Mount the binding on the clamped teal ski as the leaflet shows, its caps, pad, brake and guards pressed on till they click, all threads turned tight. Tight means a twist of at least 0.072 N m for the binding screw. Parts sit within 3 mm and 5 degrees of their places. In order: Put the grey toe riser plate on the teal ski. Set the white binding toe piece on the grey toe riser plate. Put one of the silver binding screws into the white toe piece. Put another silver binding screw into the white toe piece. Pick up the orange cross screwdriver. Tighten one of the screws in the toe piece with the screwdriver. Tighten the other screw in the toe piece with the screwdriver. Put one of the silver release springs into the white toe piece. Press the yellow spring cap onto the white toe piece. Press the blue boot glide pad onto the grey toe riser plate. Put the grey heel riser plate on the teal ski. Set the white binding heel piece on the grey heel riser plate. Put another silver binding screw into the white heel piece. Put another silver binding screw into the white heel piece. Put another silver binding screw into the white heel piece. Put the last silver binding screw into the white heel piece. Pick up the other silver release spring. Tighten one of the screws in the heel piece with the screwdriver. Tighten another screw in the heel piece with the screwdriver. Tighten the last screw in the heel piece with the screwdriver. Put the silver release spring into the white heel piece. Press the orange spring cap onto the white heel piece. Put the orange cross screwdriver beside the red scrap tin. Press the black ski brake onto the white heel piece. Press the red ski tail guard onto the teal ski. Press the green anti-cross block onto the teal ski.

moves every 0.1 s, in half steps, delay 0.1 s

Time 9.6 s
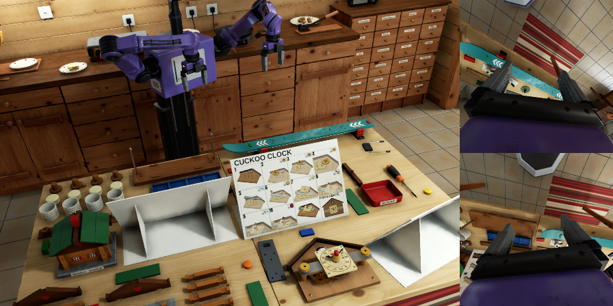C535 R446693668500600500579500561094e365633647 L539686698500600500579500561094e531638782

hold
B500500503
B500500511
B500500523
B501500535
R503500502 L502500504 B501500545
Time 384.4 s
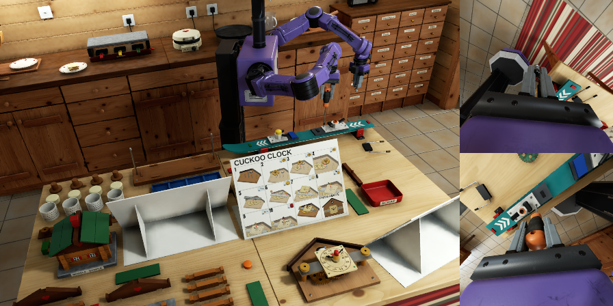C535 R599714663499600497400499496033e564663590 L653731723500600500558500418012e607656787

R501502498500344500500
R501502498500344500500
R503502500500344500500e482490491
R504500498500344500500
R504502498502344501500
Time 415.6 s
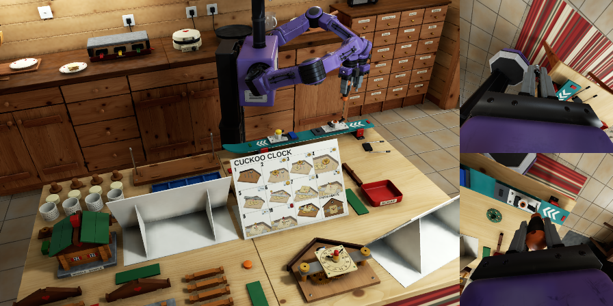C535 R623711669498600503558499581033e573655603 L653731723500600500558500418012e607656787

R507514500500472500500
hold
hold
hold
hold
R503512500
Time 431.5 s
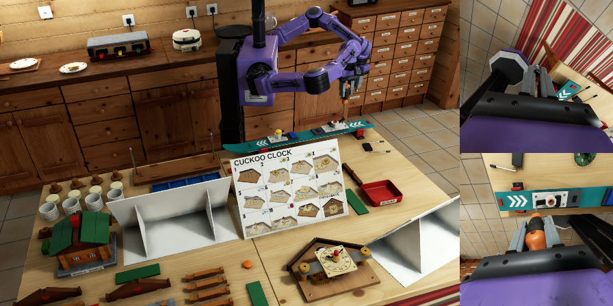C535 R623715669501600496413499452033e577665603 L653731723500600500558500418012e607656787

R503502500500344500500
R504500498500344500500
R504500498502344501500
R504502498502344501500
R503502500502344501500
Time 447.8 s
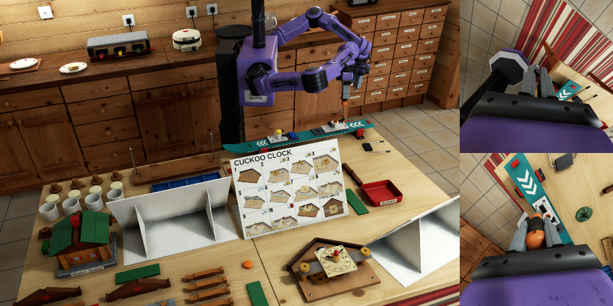C535 R623716670504600498484499401033e576663602 L653731723500600500558500418012e607656787

hold
hold
R506508499500524500500
R506508499499544502500
R506508499499544502500
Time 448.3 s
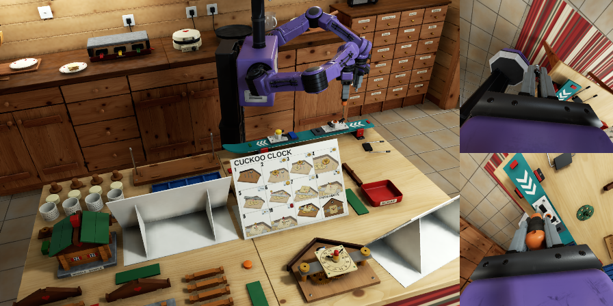C535 R623716670504600498475499403033e576663601 L653731723500600500558500418012e607656787

hold
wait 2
R504508498500504500500
hold
R504506498500500500500
R504502498500492500500
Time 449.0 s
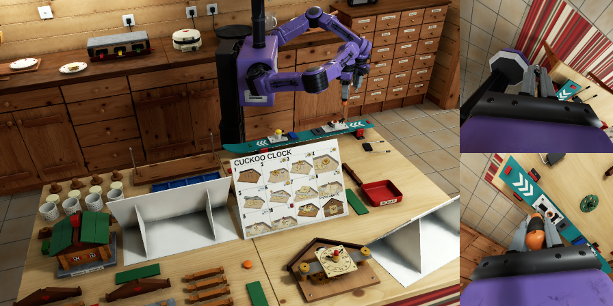C535 R623716670504600498464499407033e576664602 L653731723500600500558500418012e607656787

R504494498500488500500
R504484498
R503464500497490500500
R504442501498486499500
R504438501500468500500
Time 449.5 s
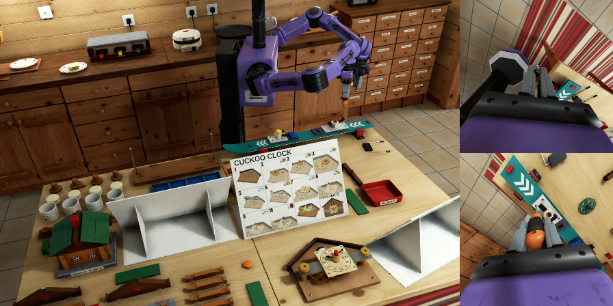C535 R623714669504600498470499405033e575662602 L653731723500600500558500418012e607656787

R504454498500442500500
R504472498500418500500e484484491
R505484496500404500500
R505488496500400500500
R506490495500400500500
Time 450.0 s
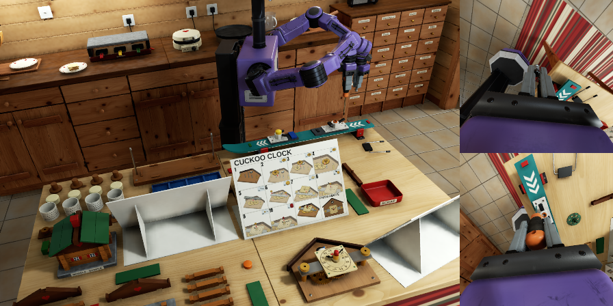C535 R624704669505600500518499402033e574657602 L653731723500600500558500418012e607656787

R505492494500400500500
R506494492500398500500
R507494490500398500500
R508496489499398502500
R507498488499398502500
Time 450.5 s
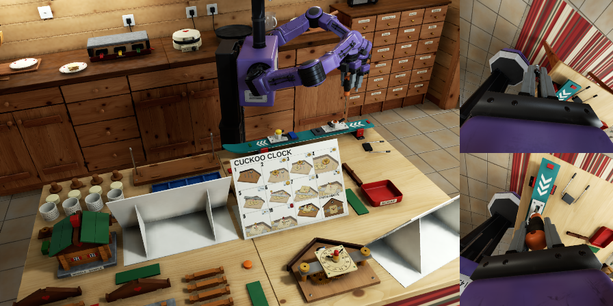C535 R624703668504600503574498433033e572656601 L653731723500600500558500418012e607656787

R507500488499398502500
R507500488502398501500
R507502488502400501500
R507502488502400501500
R507502488500398500500
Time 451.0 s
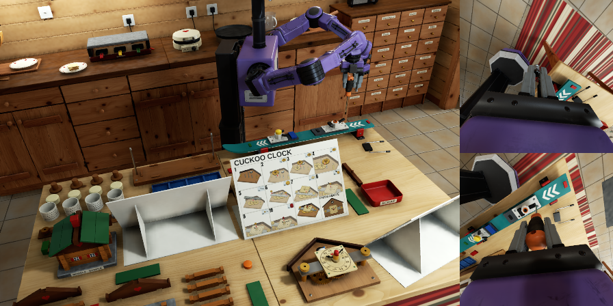C535 R625702665501600504600499500033e571654601 L653731723500600500558500418012e607656787

R507504488500398500500
R507506488500398500500
R507508488500400500500
R506512489500404500500
R506512492500422500500
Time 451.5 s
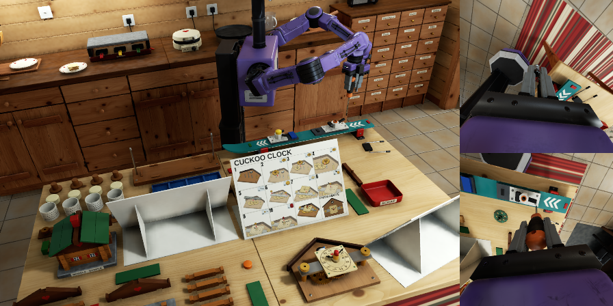C535 R626703663498600504575499566033e570653601 L653731723500600500558500418012e607656787

R504510495499452502500
R504506498
hold
R503502500500498500500
hold
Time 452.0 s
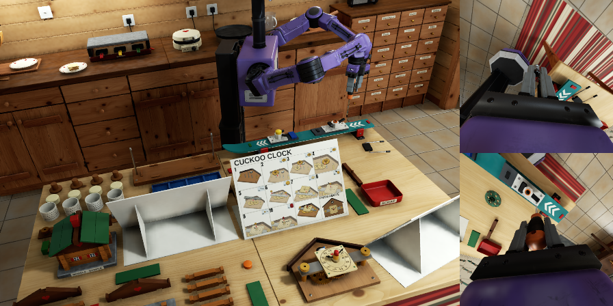C535 R626704662496600502548500588033e571652602 L653731723500600500558500418012e607656787

R503506500
R503524500
R502546501
R502560501e497528480
R504560501
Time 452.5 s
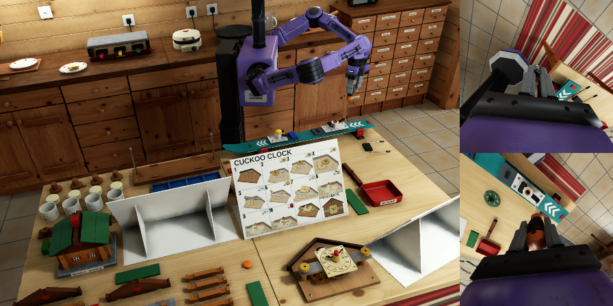C535 R626707662497600502548500588033e571654601 L653731723500600500558500418012e607656787

R504550501
R503536500500508500500
R503522500501548498500
R501512498501596498500
R502510497501632498500
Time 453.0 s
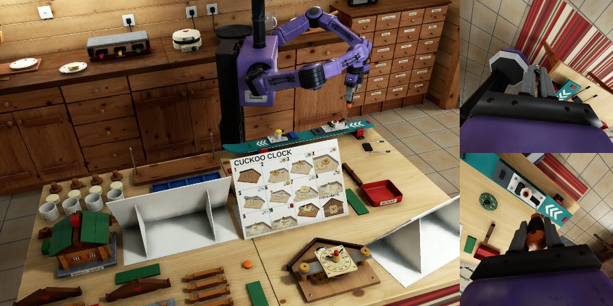C535 R626715662497600502554500584033e572659600 L653731723500600500558500418012e607656787

R504510498502650501500
R504510498502656501500
R504510498502658501500
R503510500500658500500
R503510500500658500500e491514486
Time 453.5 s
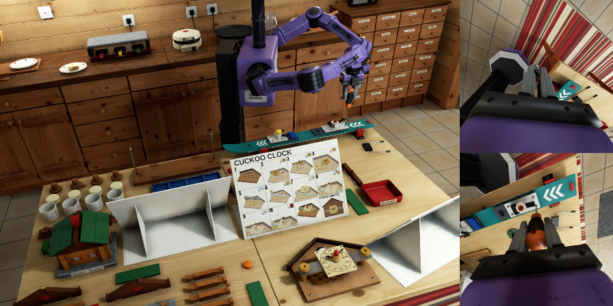C535 R626715661501600504600499499033e571661597 L653731723500600500558500418012e607656787

R504510501502658501500e494516488
R506510499503658500500e496516489
R504512501501658498500
R504512501501658498500
R504510501500658500500
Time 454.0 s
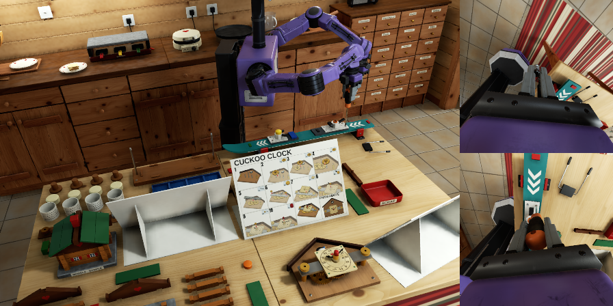C535 R625716662504600501543499410033e572664597 L653731723500600500558500418012e607656787

R504510501500658500500
R506510499500658500500
R506510499500658500500
R506510499501658498500e504520498
R506510499500658500500e506522499
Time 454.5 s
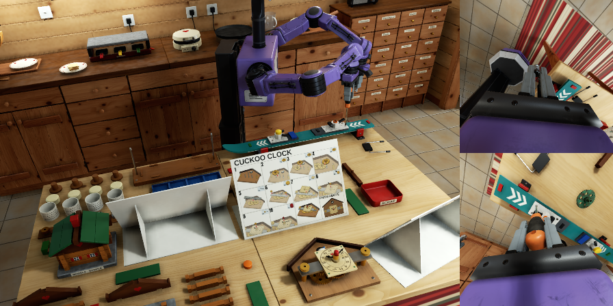C535 R625716662503600497437499422033e574666598 L653731723500600500558500418012e607656787

R506510499500658500500e506524499
R506508499500658500500
R506506499500656500500
R506502499500648500500
R506496499500606500500
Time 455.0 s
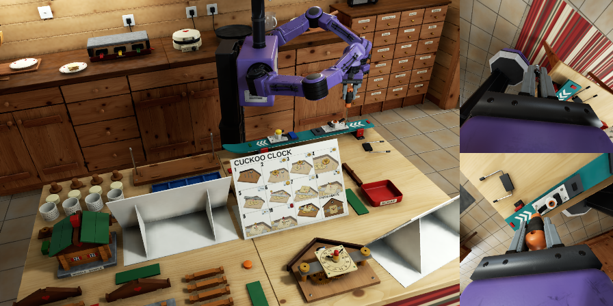C535 R625716662499600496403500523033e576670600 L653731723500600500558500418012e607656787

R504492498500550500500
R504490498500474500500
R503494500500410500500
R502498501500368500500
R502502501500350500500
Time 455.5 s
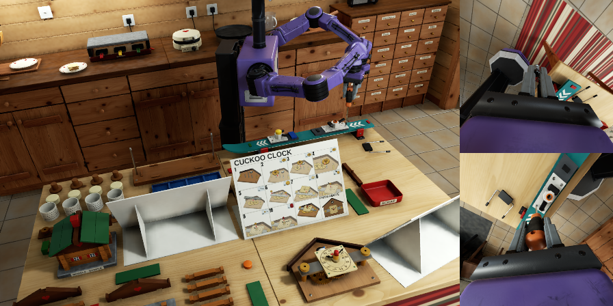C535 R626714662498600496411500545033e576671600 L653731723500600500558500418012e607656787

R501502498500346500500
R501502498500346500500
R501502498500346500500
R503502500500344500500
R503502500500344500500e479486484
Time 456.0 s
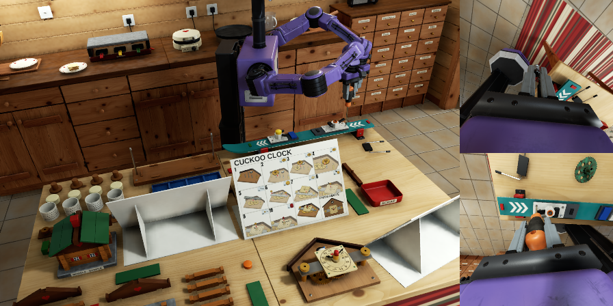C535 R625714662502600496418500443033e574666599 L653731723500600500558500418012e607656787

R504502498500344500500
R502502497500344500500
R504502498500344500500
R503500500500344500500
R503502500500344500500
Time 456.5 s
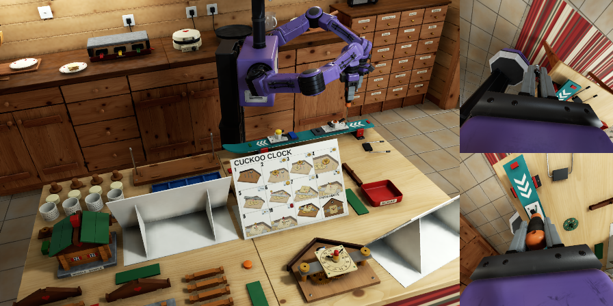C535 R625714661505600500516499401033e572663597 L653731723500600500558500418012e607656787

R506502499500344500500
R506502499500344500500
R506502499500344500500e491490496
R504502501500344500500
R504502501500344500500
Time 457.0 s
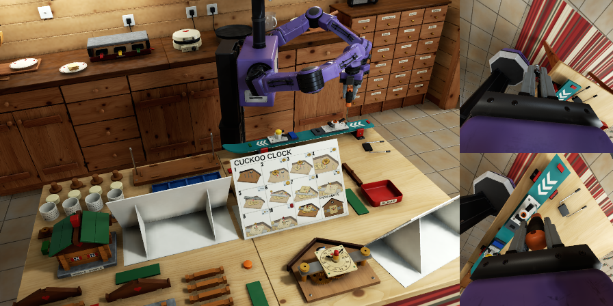C535 R626714661502600504596499471033e571661597 L653731723500600500558500418012e607656787

R504502501500342500500
R504502501500342500500
R504502501500352500500
R504502501500394500500
R503502500500442500500
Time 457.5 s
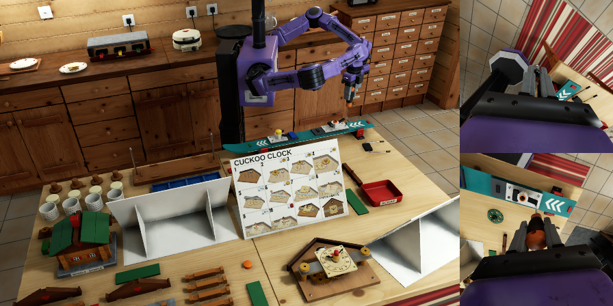C535 R626714662498600503561499579033e572658600 L653731723500600500558500418012e607656787

R503502500
hold
R503502500500498500500
hold
hold
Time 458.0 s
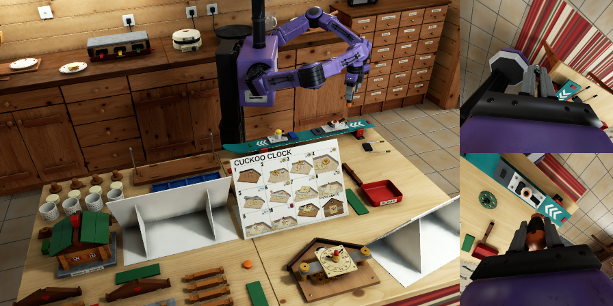C535 R626714662497600503548499588033e572657600 L653731723500600500558500418012e607656787

R503504500
R502506501
R502512501
R503516500500508500500
R503514500500548500500
R504510498502596501500
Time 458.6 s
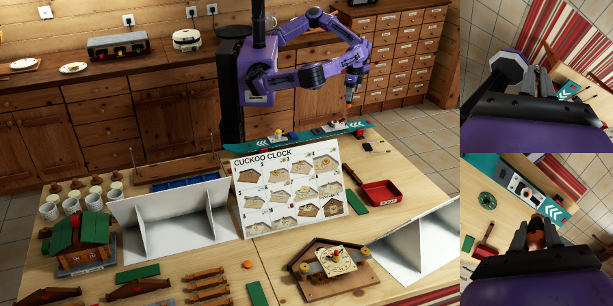C535 R626716662497600503550499587033e572658600 L653731723500600500558500418012e607656787

R504508498502632501500e487514480
R504508498502650501500e487518478
R503508500502656501500
R503508500500658500500
R503508500500658500500
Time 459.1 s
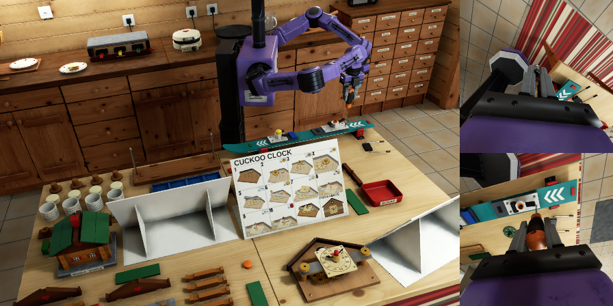C535 R626716661501600505599499510033e571661598 L653731723500600500558500418012e607656787

R503508500500658500500
R503508500502658501500
R503508500500658500500
R504508501500658500500e498514493
R504508501500658500500
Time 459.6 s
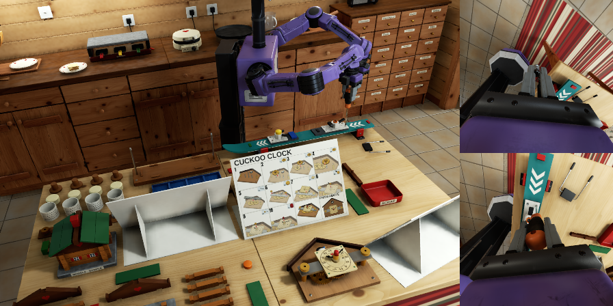C535 R625716662504600502553499415033e571663597 L653731723500600500558500418012e607656787

R504508501500658500500
R504508501500658500500
R504508501500658500500
R504508501500658500500
R504508501500658500500
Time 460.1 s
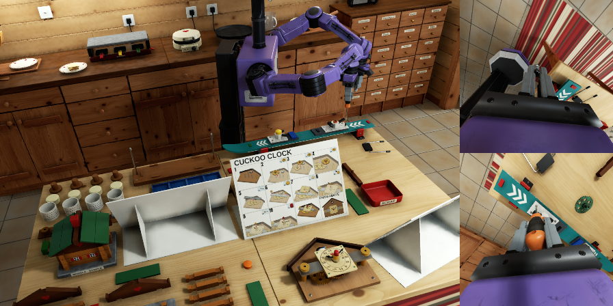C535 R625716662503600497446499416033e573665598 L653731723500600500558500418012e607656787

R506508499500658500500
R506508499500658500500e506522499
R506508499500658500500e502526494
R506504499500658500500e502528494
R506500499500650500500
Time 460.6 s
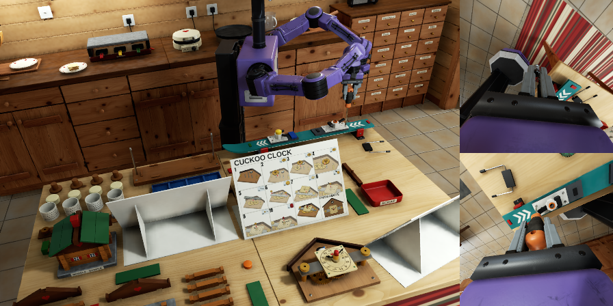C535 R626716662499600496401499512033e576669600 L653731723500600500558500418012e607656787

R504496498500606500500
R503490500500550500500
R503492500500472500500
R502494501500408500500
R502500501500366500500
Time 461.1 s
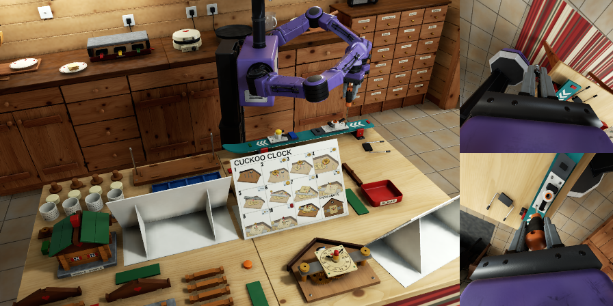C535 R626714662497600497415499553033e577672600 L653731723500600500558500418012e607656787

R503500500500350500500
R501502498500346500500
R501502498500346500500
R501502498500346500500
R503502500500344500500
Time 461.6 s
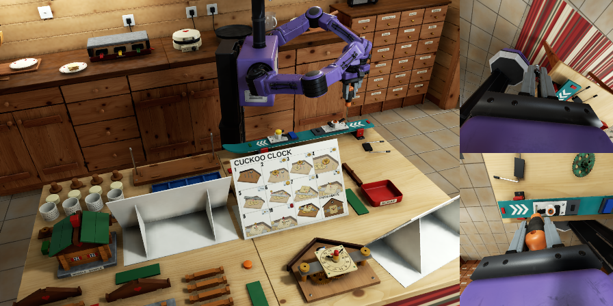C535 R625714662502600496412499452033e575667599 L653731723500600500558500418012e607656787

R503502500500344500500
R504502498500344500500
R504502498500344500500e479490484
R504502498500344500500
R503502500500344500500
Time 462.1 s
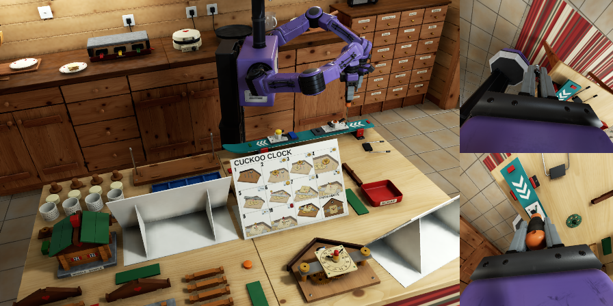C535 R625714662505600499505499400033e572663597 L653731723500600500558500418012e607656787

R503502500500344500500
R503502500500344500500
R506500499502344501500
R506502499500344500500
R506502499500344500500
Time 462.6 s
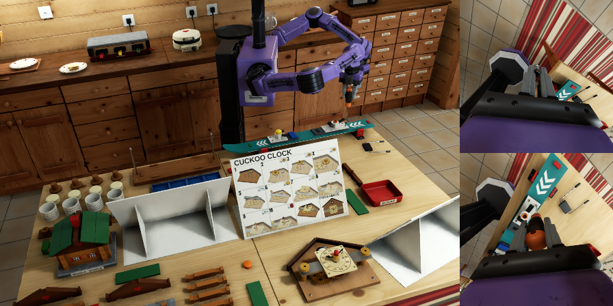C535 R626714661503600504592499461033e571661597 L653731723500600500558500418012e607656787

R504502501500344500500
R504502501500344500500e498486503
R504502501500344500500
R504502501500352500500
R503502500500392500500
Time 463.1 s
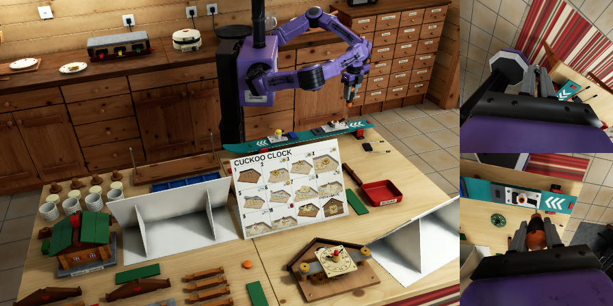C535 R626714662498600504576499565033e571659599 L653731723500600500558500418012e607656787

hold
R503502500499476502500
hold
hold
hold
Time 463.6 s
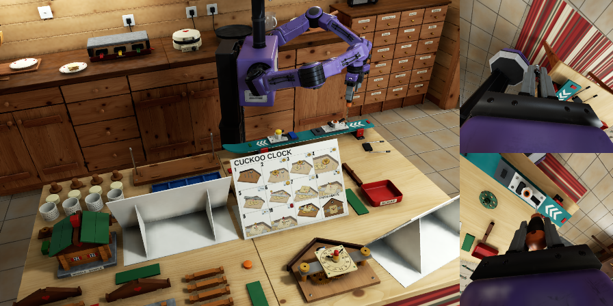C535 R626714662496600502547500588033e572657600 L653731723500600500558500418012e607656787

hold
R502504501
R503508502
R503514502
R503516500500508500500
R503514500503550500500
R502510497503598500500
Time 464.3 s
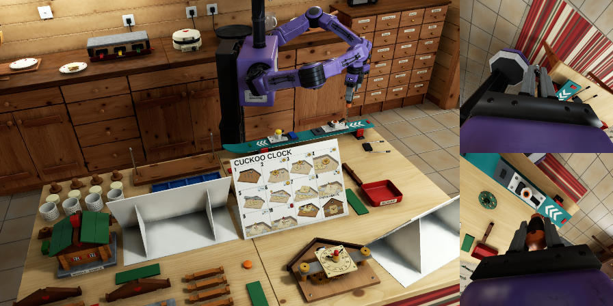C535 R626716662496600502550500587033e572658600 L653731723500600500558500418012e607656787

R502508497503634500500
R503508500502650501500e484516478
R503508500502656501500e486516479
R504508501502652501500e487518480
R503508500502624501500e488510483
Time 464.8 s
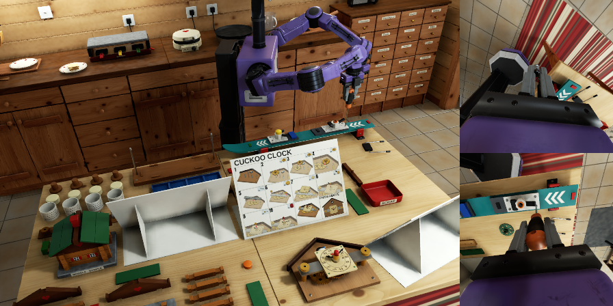C535 R626716662501600505599499510033e571662597 L653731723500600500558500418012e607656787

R503508500500592500500
R503508500502568501500
R504508501502558501500
R504508501500554500500
R504508501500558500500
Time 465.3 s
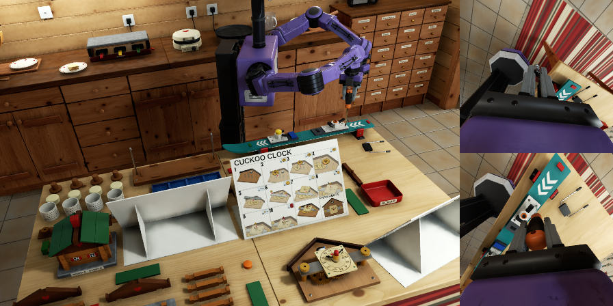C535 R625716661503600504589499454033e571663597 L653731723500600500558500418012e607656787

R503508500500586500500
R503508500500618500500
R503508500500642500500
R504508501500652500500e499512494
R504508501500656500500
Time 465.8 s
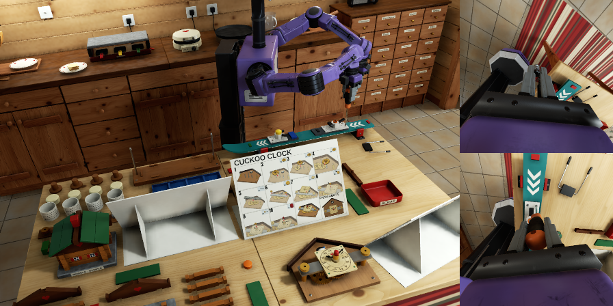C535 R625716662505600501532499405033e572664597 L653731723500600500558500418012e607656787

R504508501500658500500
R504508501500658500500
R504508501500658500500
R504508501500658500500
R506508499500658500500
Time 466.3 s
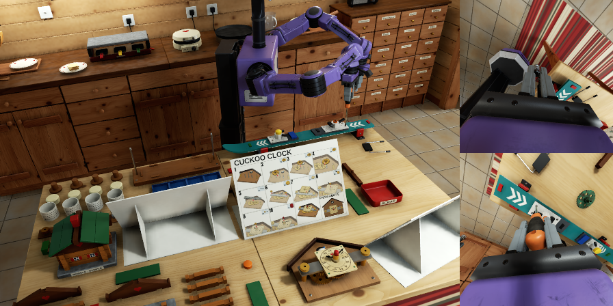C535 R625716662503600496437499422033e574666598 L653731723500600500558500418012e607656787

R506508499500658500500
R506508499500652500500
R506508499500624500500e501522496
R504506498500594500500e499520494
R504504498500570500500
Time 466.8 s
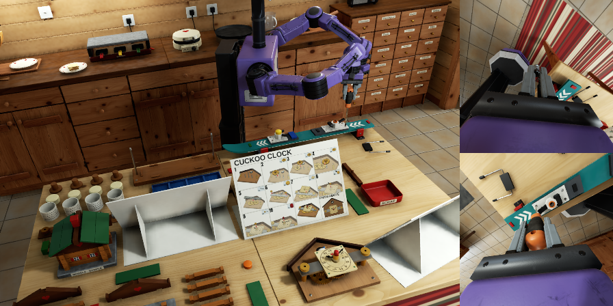C535 R626716662499600496402499518033e576670600 L653731723500600500558500418012e607656787

R504504498500558500500
R503502500500554500500
R503500500500550500500
R503496500500534500500
R503490500500510500500
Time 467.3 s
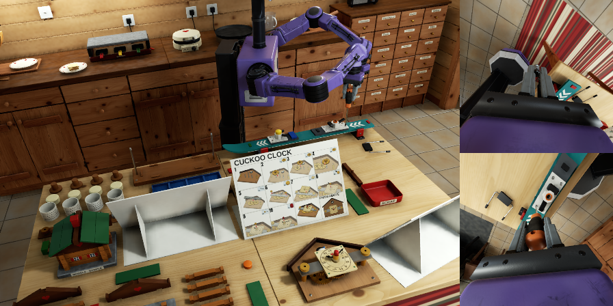C535 R626716662497600497419499558033e577673600 L653731723500600500558500418012e607656787

R503490500500456500500
R503494500500404500500
R502500501500366500500
R503502500500350500500
R503502500500346500500
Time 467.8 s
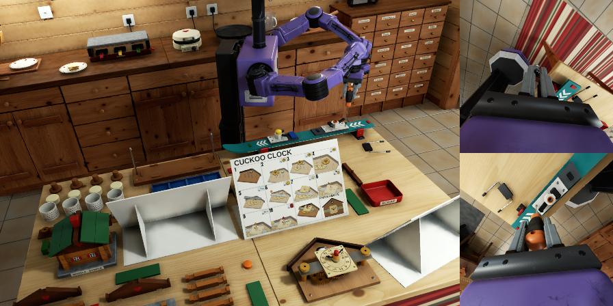C535 R626714662498600496404500527033e576670600 L653731723500600500558500418012e607656787

R503502500500346500500
R503502500500346500500
R501502498500344500500
R501502498500344500500
R501502498501344498500
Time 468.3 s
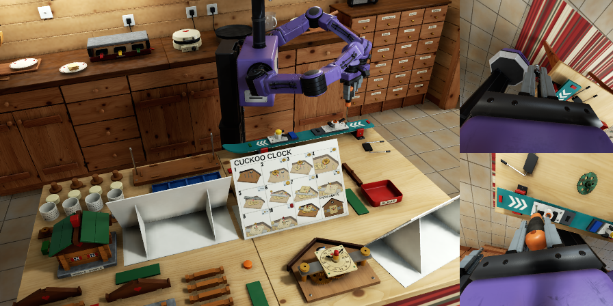C535 R625715662503600497442499419033e573664598 L653731723500600500558500418012e607656787

R503502500500344500500e481488486
R504502498500344500500
R506502499500344500500
R506502499500344500500
R506502499501344498500
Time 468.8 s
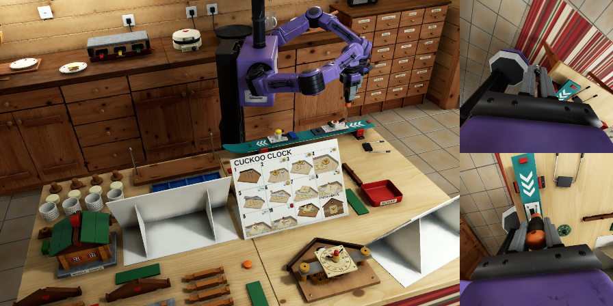C535 R625714662505600501537499407033e571663597 L653731723500600500558500418012e607656787

R503500500501344498500
R503502500500344500500
R504502501500344500500e493486500
R504502501500344500500
R504502501500342500500
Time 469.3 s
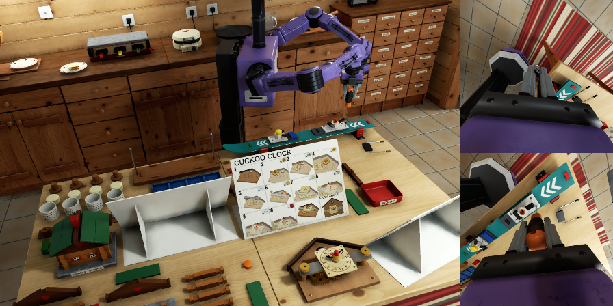C535 R626714662501600505600499504033e571660598 L653731723500600500558500418012e607656787

R504502501500342500500
R504502501500352500500
R504500501500394500500
R503502500500440500500
hold
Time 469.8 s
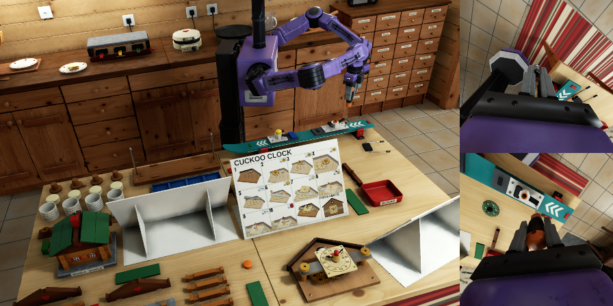C535 R626714662497600504556499583033e572658600 L653731723500600500558500418012e607656787

hold
hold
hold
R504504501
R503508500
R503514500
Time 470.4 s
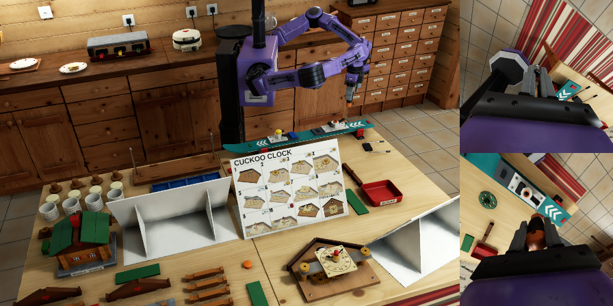C535 R626715662497600503547499588033e572657600 L653731723500600500558500418012e607656787

R503518500500508500500
R503514500500550500500
R503510500500598500500e489514482
R503508500500634500500
R503508500500650500500
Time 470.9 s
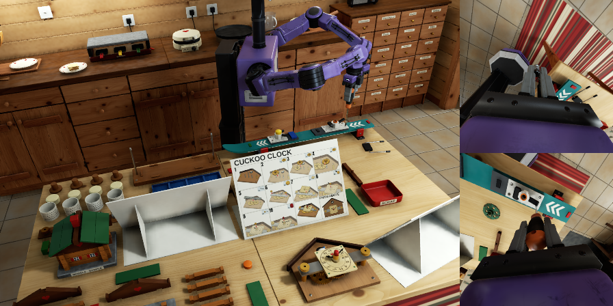C535 R626716662498600504580499561033e572660599 L653731723500600500558500418012e607656787

R504508498502656501500
R504508498502656501500
R503508500502656501500
R503508500500658500500
R503508500500658500500e494516488
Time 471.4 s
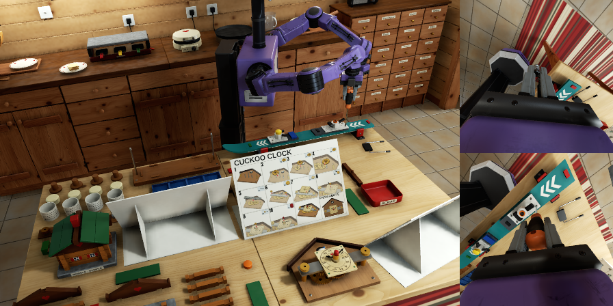C535 R625716662502600504594499466033e571662597 L653731723500600500558500418012e607656787

R503508500500658500500e496516489
R503508500500658500500
R503508500501658498500
R504508501501658498500
R504508501500658500500
